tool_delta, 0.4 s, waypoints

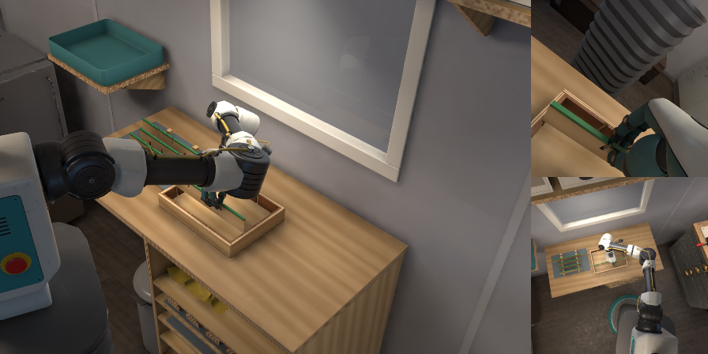R -97 1034 1200, -2 100 -1, -68 -2 -73, 1, tips 15 39 125, 23 55 125, 6 55 125, -10 42 56, -22 42 51. Base. Camera 1974, 2 62 79, 100 -3 0

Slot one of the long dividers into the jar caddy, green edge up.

R500500505500500500499t501515495i499492497m500492496r500499500l500500500 B500500500
